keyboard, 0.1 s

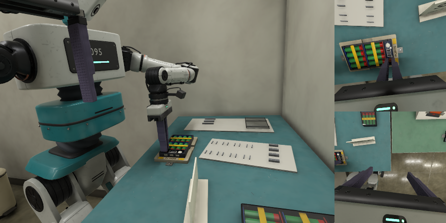R -166 31 247, 0 100 0, -46 0 -89, 128. L -38 284 641, 0 100 0, -31 0 -95, 11. Base. Camera 329, -2 23 97, 99 10 0

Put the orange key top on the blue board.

L> f1 z15
